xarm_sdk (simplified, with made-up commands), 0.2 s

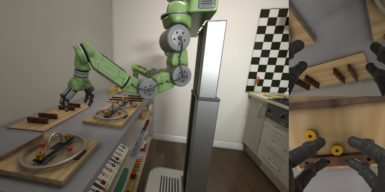R 455 -485 68, 0 0 -100, 100 6 0, 31, tips 19 -24 146, 18 24 146, -18 23 147, -18 -24 146. L 518 336 151, 32 -13 -94, 39 92 0, 96, tips 18 56 146, 18 -56 146, -18 -55 147, -18 56 147. Base. Camera 71 898 344, 20 -96 -22, -98 -21 3
right.set_servo_cartesian([455.0, -484.5, 67.7, -179.9, -0.1, 93.2])
right.set_gripper_position(212)
right.move_thumb(18.6, -23.7, 146.4)
right.move_index(18.4, 23.7, 146.3)
right.move_middle(-18.4, 23.4, 146.8)
right.move_ring(-18.4, -23.6, 146.4)
left.set_servo_cartesian([518.2, 335.8, 150.6, 180.0, 20.2, 157.3])
left.set_gripper_position(644)
left.move_thumb(18.1, 56.0, 146.3)
left.move_index(18.4, -55.5, 146.5)
left.move_middle(-18.4, -55.4, 146.6)
left.move_ring(-18.4, 55.6, 146.7)
base.move(0.0, 0.0, 0.0)

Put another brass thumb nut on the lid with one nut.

right.set_servo_cartesian([453.9, -485.0, 54.4, -179.9, -0.1, 93.2])
right.set_gripper_position(209)
right.move_thumb(18.7, -24.3, 146.4)
right.move_index(18.4, 23.3, 146.2)
right.move_middle(-18.4, 23.5, 146.7)
right.move_ring(-18.4, -23.7, 146.9)
left.set_servo_cartesian([518.3, 335.7, 150.6, 180.0, 20.2, 157.3])
left.set_gripper_position(645)
left.move_thumb(18.2, 55.7, 146.2)
left.move_index(18.4, -55.8, 146.4)
left.move_middle(-18.4, -55.8, 146.5)
left.move_ring(-18.4, 55.4, 146.6)
